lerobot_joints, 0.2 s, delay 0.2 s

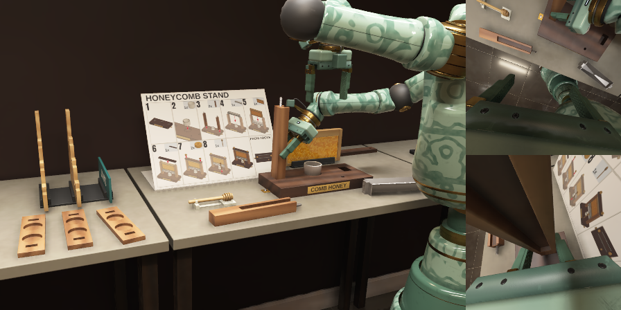R joints 57 13 -71 80 65 -53 14, 539 80 116, 36 61 -70, 87 -50 0, 41. L joints 109 43 -92 126 139 -111 97, 360 154 321, 1 0 -100, -36 -93 0, 110. Torso joints 380. Base. Camera -179 1292 509, 57 -77 -28, -80 -60 2
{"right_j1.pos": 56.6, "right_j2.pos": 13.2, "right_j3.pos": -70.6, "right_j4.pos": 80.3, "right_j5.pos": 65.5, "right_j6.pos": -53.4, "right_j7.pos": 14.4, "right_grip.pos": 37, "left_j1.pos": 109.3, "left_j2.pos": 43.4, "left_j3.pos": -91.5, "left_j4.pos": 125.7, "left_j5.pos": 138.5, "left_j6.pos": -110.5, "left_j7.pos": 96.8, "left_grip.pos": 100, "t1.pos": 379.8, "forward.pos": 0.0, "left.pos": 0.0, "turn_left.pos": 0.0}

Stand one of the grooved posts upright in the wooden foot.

{"right_j1.pos": 56.3, "right_j2.pos": 12.9, "right_j3.pos": -70.9, "right_j4.pos": 79.3, "right_j5.pos": 65.4, "right_j6.pos": -53.1, "right_j7.pos": 13.8, "right_grip.pos": 24, "left_j1.pos": 109.3, "left_j2.pos": 43.4, "left_j3.pos": -91.5, "left_j4.pos": 125.6, "left_j5.pos": 138.6, "left_j6.pos": -110.6, "left_j7.pos": 96.8, "left_grip.pos": 100, "t1.pos": 379.7, "forward.pos": 0.0, "left.pos": 0.1, "turn_left.pos": 0.0}
